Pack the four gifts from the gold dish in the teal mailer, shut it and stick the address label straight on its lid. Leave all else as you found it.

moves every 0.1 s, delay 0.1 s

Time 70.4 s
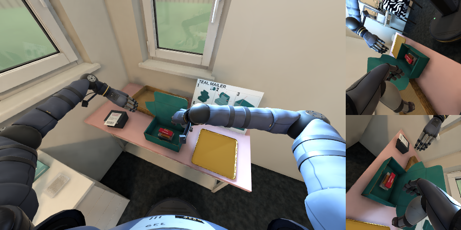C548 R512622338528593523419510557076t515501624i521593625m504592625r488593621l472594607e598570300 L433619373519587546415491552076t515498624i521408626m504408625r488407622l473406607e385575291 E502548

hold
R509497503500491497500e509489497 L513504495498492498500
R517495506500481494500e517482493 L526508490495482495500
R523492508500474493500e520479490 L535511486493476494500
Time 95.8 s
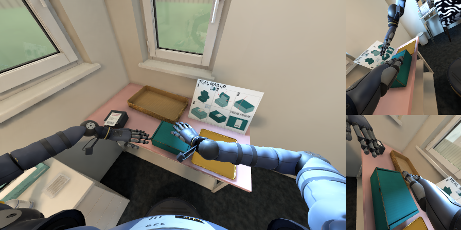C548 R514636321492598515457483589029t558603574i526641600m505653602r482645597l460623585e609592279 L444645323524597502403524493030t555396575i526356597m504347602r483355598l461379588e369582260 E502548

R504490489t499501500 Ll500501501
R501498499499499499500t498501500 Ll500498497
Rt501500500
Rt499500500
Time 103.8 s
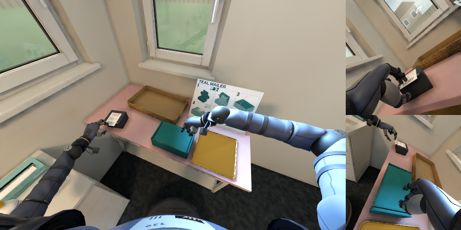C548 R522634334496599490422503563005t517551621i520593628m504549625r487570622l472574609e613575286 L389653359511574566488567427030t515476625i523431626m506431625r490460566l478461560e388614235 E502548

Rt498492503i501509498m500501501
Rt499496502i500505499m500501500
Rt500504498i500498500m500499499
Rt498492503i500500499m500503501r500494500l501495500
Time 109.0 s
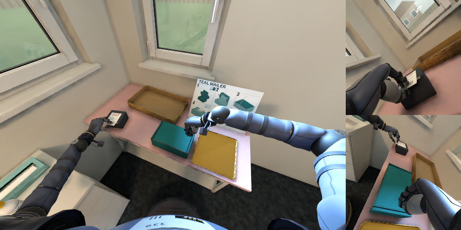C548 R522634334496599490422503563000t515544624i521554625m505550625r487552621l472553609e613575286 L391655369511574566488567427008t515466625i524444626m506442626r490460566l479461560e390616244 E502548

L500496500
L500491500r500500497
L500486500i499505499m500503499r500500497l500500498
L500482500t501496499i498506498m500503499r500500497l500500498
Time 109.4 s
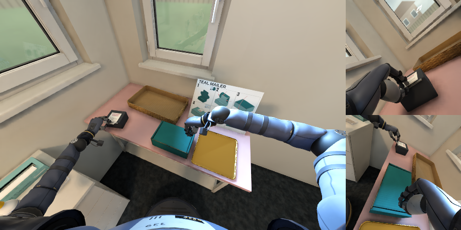C548 R522634334496599490422503563000t515544624i521554625m505550625r487552621l472553609e613575286 L391651369511574566488567427000t515461623i524446625m506445624r490460563l479461557e387613243 E502548

L501479501t500495498r500500497l500500498
L501476502t500494498i499505498m499504499l500499498
L500473504t501492497m499504498r500499498l500499498
L500471504m499505498r500499498l500499498
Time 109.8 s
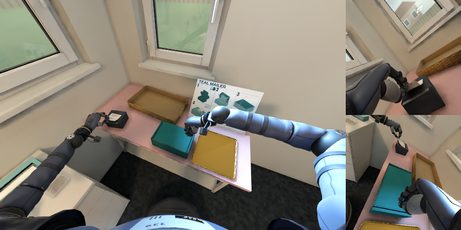C548 R522634334496599490422503563000t515544624i521554625m505550625r487552621l472553609e613575286 L391641370511574566488567427000t515460623i523449624m506447624r490460560l479460554e379605244 E502548

L500468502t501491497i499505498r500499498l500499498
L503466499r499499498l500499498
L511469497l500499498
L522477495501502500500r499499498
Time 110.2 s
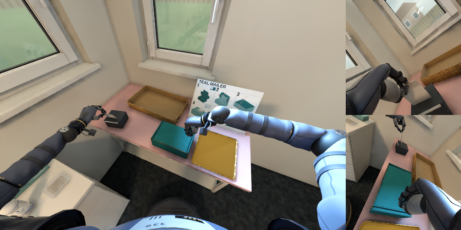C548 R522634334496599490422503563000t515544624i521554625m505550625r487552621l472553609e613575286 L394627370511574566488567427000t515459623i524449625m506447624r490458557l478459552e370590245 E502548

Ri500498499 L536488492501503500500
L547496490500503500500r500499499
L552499489501503500500e500499507
Rt500502499 L553500489501504500500e504508507
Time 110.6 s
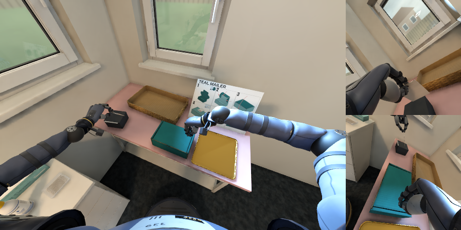C548 R522634334496599490422503563000t515544624i521555625m505550625r487552621l472553609e613575286 L412623366514573566485568428000t515459623i524449625m506447624r490457556l478458551e368585247 E502548

Rt500503499 L553500488500504499500e506510509
L552499489501504499500m500505497
L552500489501504500500
L552501489501503500500
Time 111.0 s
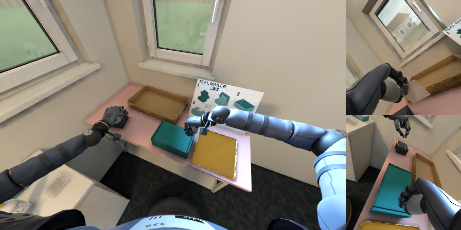C548 R522634334496599490422503563000t515544624i521555625m505550625r487552621l472553609e613575286 L433623361518573566482569430000t515459623i524449625m506448624r490457556l478458551e370589250 E502548

L552500489501503500500
L553500489500504500500
L553500489500504500500e522524514
L552500489501504500500e525527512
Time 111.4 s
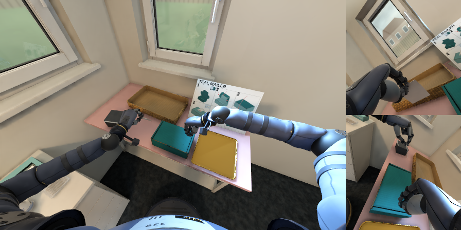C548 R522634334496599490422503563000t515544624i521555625m505550625r487552621l472553609e613575286 L459624356521572566478569431000t515459623i524449625m506448624r490457556l478458551e379600258 E502548

L552500488501504499500
L552500488501503499500
L552499489501503500500
L552500489500504500500
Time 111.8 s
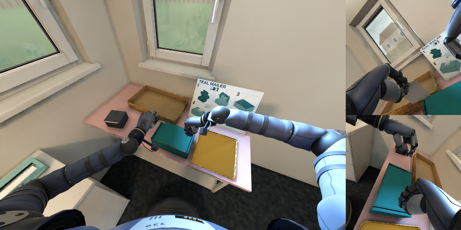C548 R522634334496599490422503563000t515544624i521555625m505550625r487552621l472553609e613575286 L482623350525571566475570434000t515459623i524449625m506448624r490457556l478458551e392611264 E502548

L552500489500504500500e537522512
L547500490501503500500t500492497m500505497
L528500493
hold
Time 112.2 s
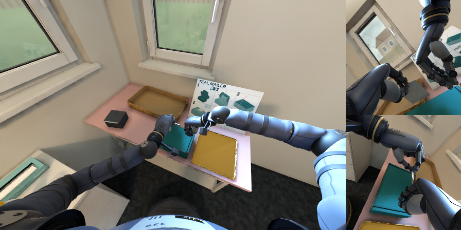C548 R522634334496599490422503563000t515544624i521555625m505550625r487552621l472553609e612575286 L501623346528570565472571435000t515460623i524449625m506448623r490457556l478458551e406619268 E502548

hold
hold
hold
L500501500
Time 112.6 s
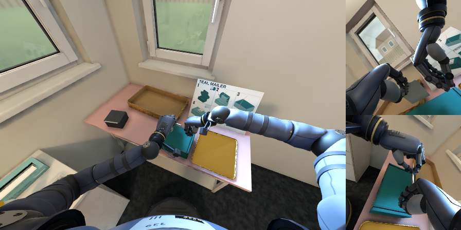C548 R522634334496599490422503563000t515544624i521555625m505550625r487552621l472553609e613575286 L501623346528570565472571435000t515460623i524449625m506448623r490457556l478458551e406619268 E502548

L499507500499501498500
L497514500
L496518497499501498500
L496519494
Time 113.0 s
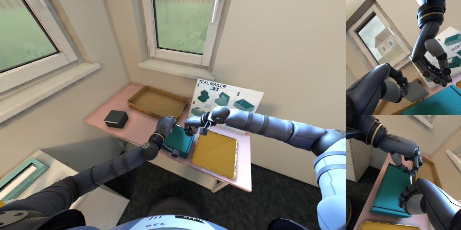C548 R522634334496599490422503563000t515544624i521555625m505550625r487552621l472553609e613575286 L500629346530571564473571435000t515460623i524449625m506448623r490457556l478458551e405620265 E502548

L496516491
L497514490
L496514491
R499500501 L496515492
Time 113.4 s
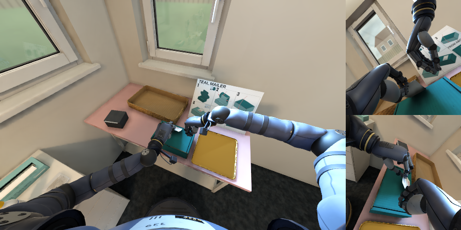C548 R522634334496599490422503563000t515544624i521555625m505550625r487552621l472553609e613575286 L498635342531571564473571435000t515460623i524449625m506448623r490457556l478458551e404621260 E502548

R493503506 L496515492
R486507512 L497514493
R479510517 L497514495
R475512519 L498514495
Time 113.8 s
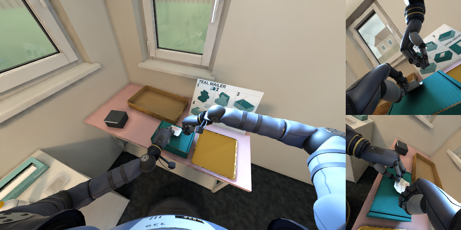C548 R517637339496599489422503562000t515544624i521555625m505550625r487552621l472553609e607577290 L497642339531571564473571435000t515460623i524449625m506448623r490457556l478458551e403622255 E502548

R474513520 L498513496
R475512520 L499512496t500493498m499506497
R479512516 L499507498
R485513512 L500502499
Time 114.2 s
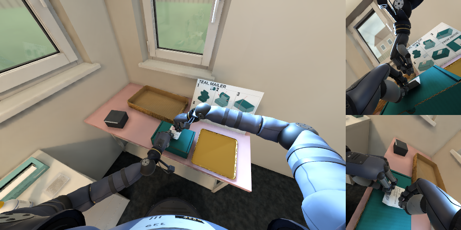C548 R506642347496599489422504562000t515544624i521555625m505550625r487552621l472553609e595581297 L496647337531571564473571435000t515460623i524449624m506448623r490457556l478458551e404623252 E502548

R493513506
R498513502
R500513500e497503500
R500513500
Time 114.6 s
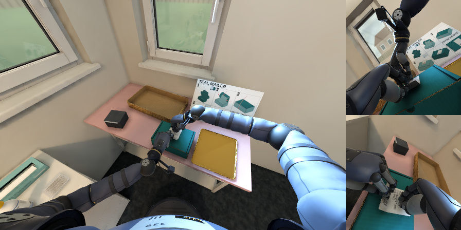C548 R504649349496599489422504562000t515544624i521555625m505550625r487552621l472553609e592584298 L496647337531571564473571435000t515460623i524449624m506448623r490457556l478458551e404623252 E502548

R500507500
R500503499
Rm499500500
hold
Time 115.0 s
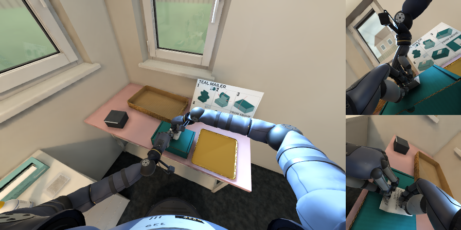C548 R504650349496599490422503562000t515544624i521555625m504549624r487552621l472553609e592585298 L496647337531571564473571435000t515460623i524449624m506449623r490457556l478458551e404623252 E502548

hold
Lt500493498i499503499m500504497
Lt500498499i500501499m500501499
Lt500501500i500499500m500499500
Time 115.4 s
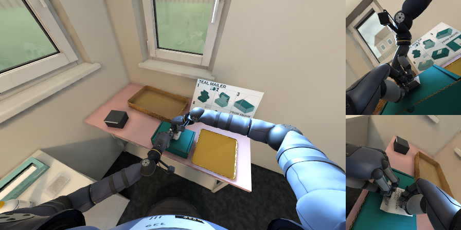C548 R504650349496599490422503562000t515544624i521555625m504549624r487552621l472553609e592585298 L496647337531571564473571435000t515460623i523449625m506448623r490457556l478458551e404623252 E502548

Lt500502500i500498500m500498500
Lt500503500i500496500m500496500
Lt500504500i500495500m500495500
Lt500508500i500491500m500492501r500501502l501502502
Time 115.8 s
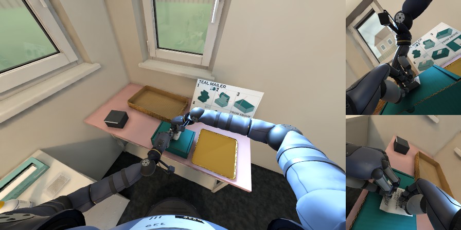C548 R504650349496599490422503562000t515544624i521555625m504549624r487552621l472553609e592585298 L496647337531571564473571435004t515464623i524445624m506445623r490457556l478458551e404623252 E502548

Lt501509501i500492501m500493502r500502506l501503503
Lt501508501r500501505l500501504
Lt501506501m500497501r500501503l500501503
L499500499r500500502l500500502
